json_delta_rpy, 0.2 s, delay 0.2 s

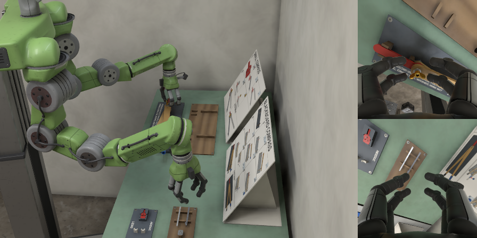R 466 -365 123, 12 7 -99, 94 31 14, 29, tips 18 -23 147, 18 22 147, -18 22 147, -18 -23 147. L 513 383 49, 0 -1 -100, 24 -97 1, 40, tips 18 28 131, 18 -28 131, -18 -28 131, -18 27 130. Base. Camera 292 -1435 1035, 12 85 -51, 99 -16 -4

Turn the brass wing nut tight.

{"left": {"position": {"x": -4.1, "y": 3.6, "z": -0.4}, "rotation": {"roll": -0.1, "pitch": 0.0, "yaw": 17.4}}}
